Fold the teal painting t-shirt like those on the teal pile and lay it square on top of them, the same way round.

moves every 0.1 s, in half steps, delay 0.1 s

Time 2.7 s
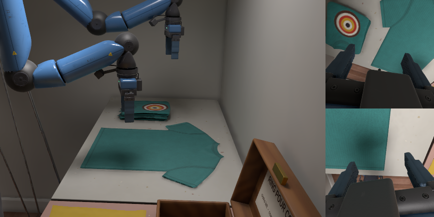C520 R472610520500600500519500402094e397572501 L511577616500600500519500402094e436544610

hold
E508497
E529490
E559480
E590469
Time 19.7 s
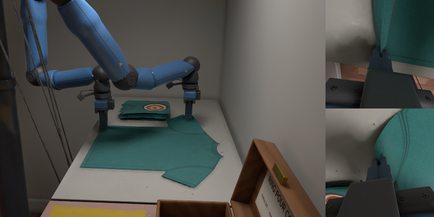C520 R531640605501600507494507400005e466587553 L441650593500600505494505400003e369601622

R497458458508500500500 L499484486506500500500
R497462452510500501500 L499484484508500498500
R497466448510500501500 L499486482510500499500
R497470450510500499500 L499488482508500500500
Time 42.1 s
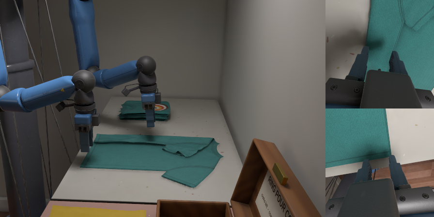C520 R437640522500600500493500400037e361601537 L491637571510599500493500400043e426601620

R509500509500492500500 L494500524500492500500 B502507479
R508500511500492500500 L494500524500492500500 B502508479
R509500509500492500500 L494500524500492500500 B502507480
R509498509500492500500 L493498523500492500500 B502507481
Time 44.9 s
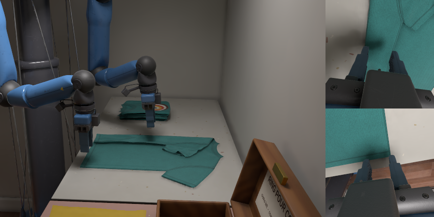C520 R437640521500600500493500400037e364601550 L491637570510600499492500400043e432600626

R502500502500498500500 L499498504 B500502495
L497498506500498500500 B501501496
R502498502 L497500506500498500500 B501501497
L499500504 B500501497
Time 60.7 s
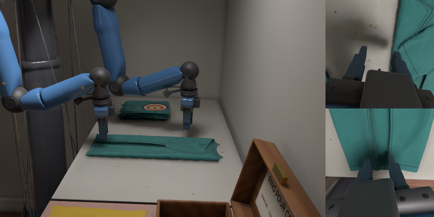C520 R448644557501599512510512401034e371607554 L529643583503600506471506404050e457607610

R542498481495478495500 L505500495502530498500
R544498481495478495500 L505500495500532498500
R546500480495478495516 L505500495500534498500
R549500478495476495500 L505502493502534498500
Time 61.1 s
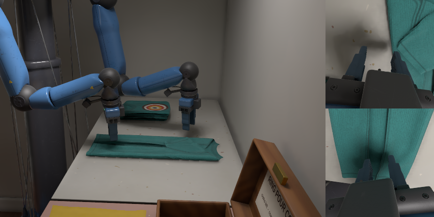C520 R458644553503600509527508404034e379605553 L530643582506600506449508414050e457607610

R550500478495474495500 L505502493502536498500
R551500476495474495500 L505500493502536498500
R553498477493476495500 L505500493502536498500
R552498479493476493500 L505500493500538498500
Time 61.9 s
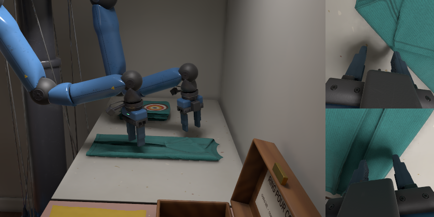C520 R481644542508600503562497422050e398597550 L532644578511599504411512456050e456607609

R548498480495476495500 L505500493500534498500
R546498482495478495500 L503500494502532498500
R544498481495478495500 L503500494502530498500
R540498483495480495500 L505500495500528498500
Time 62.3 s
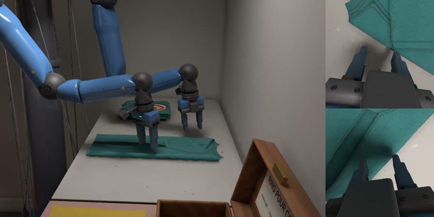C520 R491644538511599501575492435050e406592548 L533644577513599502403513480050e456607609

R537500484497482495500 L505500495500526498500
R535500486497484495500 L503500494502524498500
R531498487497486495500 L501500494502522498500
R524498488496486497500 L503500496500520498500
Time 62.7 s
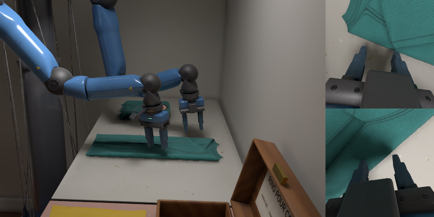C520 R499644535514599500583488445050e412587546 L534644575515599500401515499050e456607609

R520500491498488498500 L502500498500516500500
R513498496 L500500498500508500500
hold
hold
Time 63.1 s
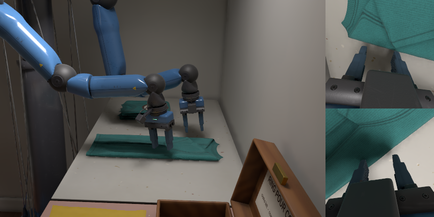C520 R502644533515599500585487449050e414585545 L534644575515599499401515506050e456607609

R498500500
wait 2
R498500498 L500500498 B500500502
R497500495498502500500 L499500494500502500500 B500499503
R497500493 L499498492 B500499504
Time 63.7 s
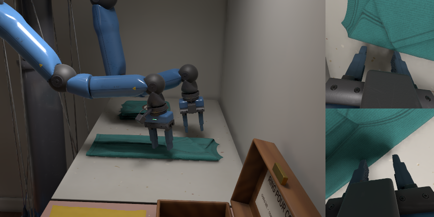C520 R502644533515599499585487450050e414585545 L534644575515599499401515506050e456607609

R495498493500502500500 L500498490500502500500 B500499505
R496498491 L498498489500502500500 B500499506
R494500491500504500500 L498500487500504500500 B501499507
R492500488 L499500485 B501499509
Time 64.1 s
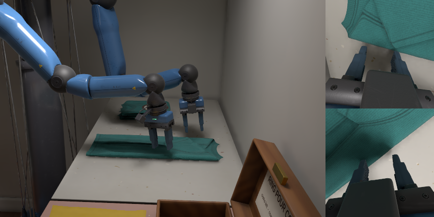C520 R502644533515599499585487450050e414586545 L534644575515599499401515506050e457607610

R493500486500504500500 L500500482500504500500 B501498510
R493500486500504500500 L498500481500504500500 B500498511
R491500484500504500500 L496498479500504500500 B500498511
R491498484500506500500 L497498477500506500500 B500498513
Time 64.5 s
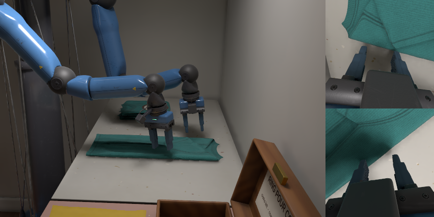C520 R502644533515599499585487450050e414587544 L534644575515599500401515506050e457607610

R490498483500506500500 L497500477500506500500 B501498514
R488500481500506500500 L498500475498506500500 B501498515
R489502479500506500500 L499500471498506500500 B501497515
R488500476500506500500 L498500470500506500500 B501497516
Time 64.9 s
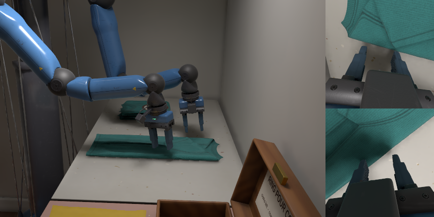C520 R502644533515599499585487449050e413588543 L535644575515599499401515506050e457606611

R486498475500506500500 L495498467500508500500 B501497517
R486500477500508500500 L495498467500508500500 B501497518
R486500477500508500500 L497498468500508500500 B500497519
R485500474500508500500 L499500466500508500500 B501497520
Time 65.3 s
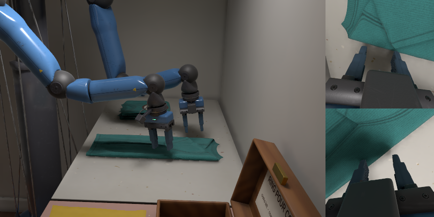C520 R502644533515599499585487449050e413590542 L534644575515599499401515506050e457606611

R484498471500508500500 L496500463500508500500 B501496520
R485500471500508500500 L496500463500508500500 B501496521
R483500470500508500500 L496498460500508500500 B501496522
R483498472500510500500 L497498460500508500500 B501497522
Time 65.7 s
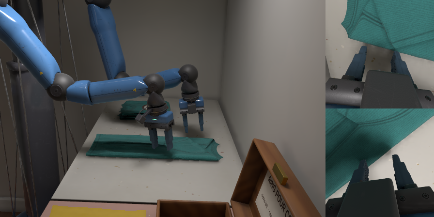C520 R502644533515599499585487449050e413592540 L534644575515599500401515506050e457605611

R484500472500510500500 L497500460498508499500 B501496522
R482500470499508502500 L495500461498510499500 B501496523
R482500467499508502500 L495498458500510500500 B501496523
R483500467500510500500 L495498455500510500500 B501496523
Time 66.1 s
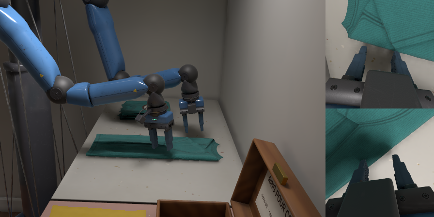C520 R502644533515599499585487450050e414594538 L534644575515599499401515506050e457604612

R482500469500510500500 L495500457499510502500 B501496524
R483498468500510500500 L496500457500510500500 B501496525
R482500467500510500500 L496498457500510500500 B501496524
R481500468500510500500 L496500459500510500500 B501496524
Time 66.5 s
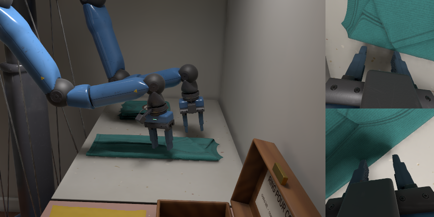C520 R502644533515599499585487449050e414596536 L534644575515599500401515506050e457603612

R482500468500510500500 L495500457500510500500 B502496524
R481500467500510500500 L494498456498508499500 B502496525
R480500468500510500500 L496498455498508499500 B501496525
R481500468500510500500 L496500456500510500500 B501496524
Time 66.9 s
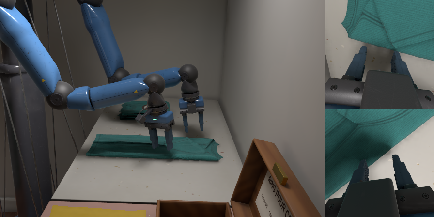C520 R502644533515599500585487449050e414598535 L534644575515599499401515506050e456601612

R483498468500508500500 L496498458500510500500 B501496524
R481500469500508500500 L497500458499510502500 B501496524
R483500469500510500500 L496500459499510502500 B501496524
R484500469499510502500 L495498458500510500500 B501496523
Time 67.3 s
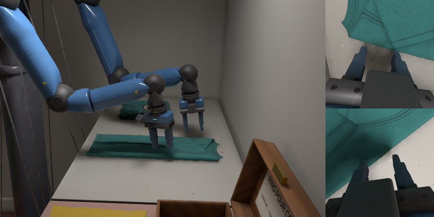C520 R502644533515599500585487450050e414600534 L534644575515599499401515506050e456600612

R483500468499510502500 L496500458500508500500 B501496523
R484498470498508499500 L496500459500508500500 B501496522
R483498471499508499500 L496498462499510499500 B501496522
R482500472500508500500 L496498463500510500500 B501496521
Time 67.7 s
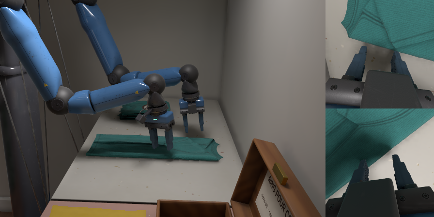C520 R502644533515599499585486450050e414602532 L534644575515599499401515506050e456598612

R485500472500508500500 L496500463500508500500 B501497521
R486500472500508500500 L497500463500508500500 B501497520
R486500474500508500500 L496500465500508500500 B501497520
R485500476500508500500 L495498466500508500500 B501496519
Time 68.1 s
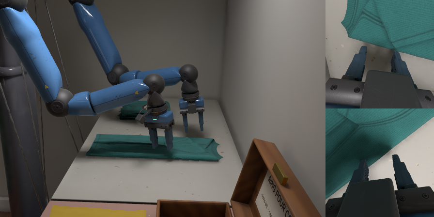C520 R502644533515599499585487450050e415603531 L534644575515599500401515506050e455597612

R485498475500508500500 L497498467500506500500 B501497518
R487500477499508501500 L499498469499506499500 B501497517
R489500478498506501500 L496500471499506498500 B501497516
R489500481500506500500 L496500474500506500500 B500497516
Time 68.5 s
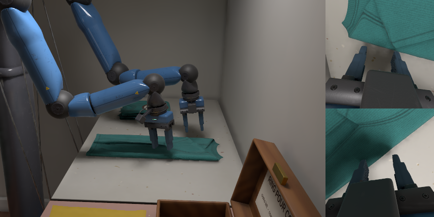C520 R502644533515599499585487449050e415604530 L534644575515599499401515506050e455596611

R489500480500506500500 L498498473500506500500 B500498515
R489498480500506500500 L498498476500506500500 B501498514
R490498485500504500500 L498500478498506501500 B501498512
R492500486500504500500 L499500478 B501498512
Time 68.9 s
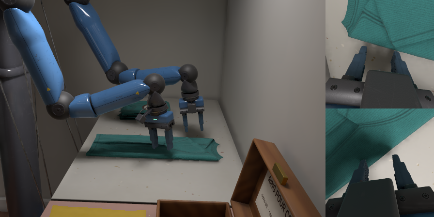C520 R502644533515599499585487449050e416605529 L534644575515599499401515506050e455594611

R492500486500504500500 L498500481500504500500 B500498511
R492500486500504500500 L498500484 B500498510
R493500488500504500500 L497498485500504500500 B500499508
R493498490 L498498487500504500500 B501499507
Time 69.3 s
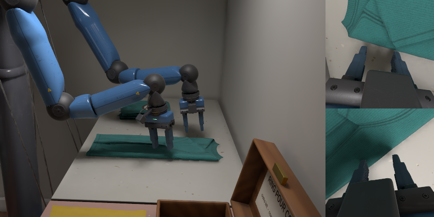C520 R502644533515599499585487450050e416605529 L534644576515599499401515505050e454594611

R495500493500502500500 L499500488 B501499506
R498500494 L500500490500502500500 B500499505
R498500494500502500500 L500500493 B500499504
R497498495 L499498496 B500499503
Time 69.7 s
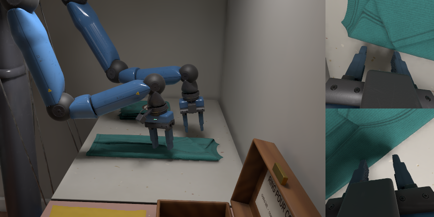C520 R502644534515599499586487450050e416605529 L535644575515599499401515506050e454593611

hold
R497500499500502500500 L499500498500502500500 B500500501
R497500499 L499500498 B501499502
R495500503500502500500 L497500499500502500500 B502496504
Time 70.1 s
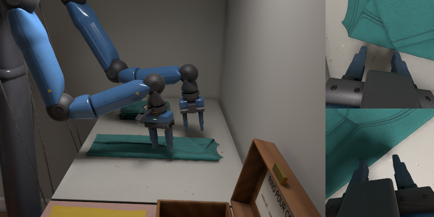C520 R502644533515599499585487449050e416605528 L534644575515599499401515506050e454593611

R493500504 L496500501500502500500 B503492506
R491500504500502500500 L494500502500504500500 B503490508
R486500504500504500500 L494498502500504500500 B504488509
R486500507500504500500 L492498503500504500500 B505487510
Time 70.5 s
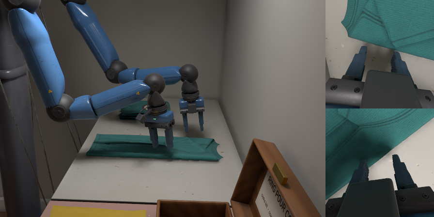C520 R502644533515599499585487450050e416606525 L534644575515599499401515506050e453594609

R488500510500504500500 L493500504500504500500 B505487511
R490500511500504500500 L494502506500504500500 B505488511
R489500509500504500500 L494500506500504500500 B504489509
R488498507500504500500 L495498503 B503491508
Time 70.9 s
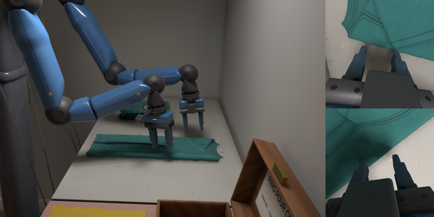C520 R502644533515599499585486450050e417606521 L534644575515599499401515506050e452595606

R491498505 L495498503500502500500 B503493506
R493498504 B502495504
hold
hold
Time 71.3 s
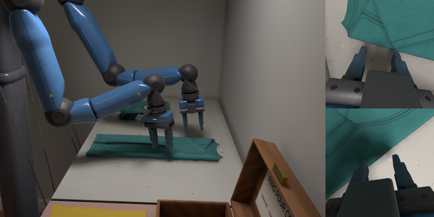C520 R502644533515599499585487450050e417607519 L534644575515599499401515506050e452595605

hold
hold
R500500500
hold
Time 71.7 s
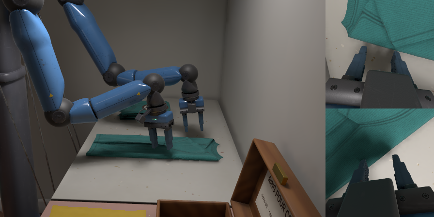C520 R501644533515599499585486450050e417607519 L534644575515599499401515506050e452595605

hold
hold
hold
R514500501499496503500 L503500498
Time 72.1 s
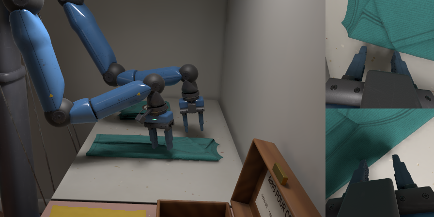C520 R502644533515599499585487450050e417607519 L534644575515599499401515506050e452595605

R531502501499490503500 L508502498499500503500
R543502503499486503500 L513502495500500504500
R553502504499484505500 L515502494501500506500
R561502502500482507500 L517504493501500506500
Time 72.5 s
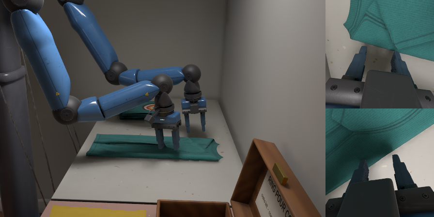C520 R509645534513599500590488457050e423605520 L536644574512599499401512506050e454594604

R564502502499480505500 L519504493500500507500
R567502503499478505500 L519502493500500507500
R569502504499478505500 L519502493500500507500
R569502504499478505500 L518502492500500507500
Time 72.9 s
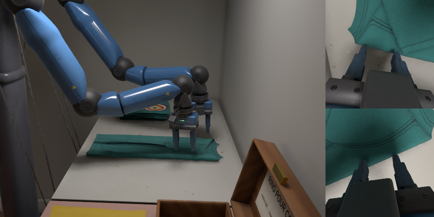C520 R526646534507600500596494474050e443596522 L541646573506600500400506506050e463587601

R567502503500480507500 L518502492501500506500
R561502502499482505500 L517502493500500504500
R554502501498482504500 L515502494500500504500
R545500502499484503500 L511502496500500504500
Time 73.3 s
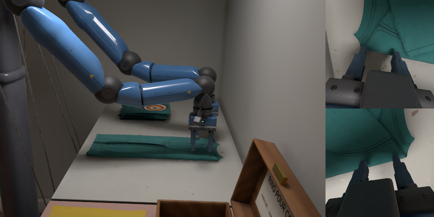C520 R539646534501600500599499489050e459584524 L545646571502600500400501506050e470580599

R533500501499490503500 L510500497
R519500501501494502500
hold
hold
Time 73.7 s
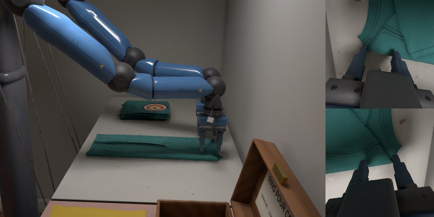C520 R545646535500600500600500494050e466578524 L546646571501600500400501506050e472577598

hold
hold
hold
R498510501 L498510497
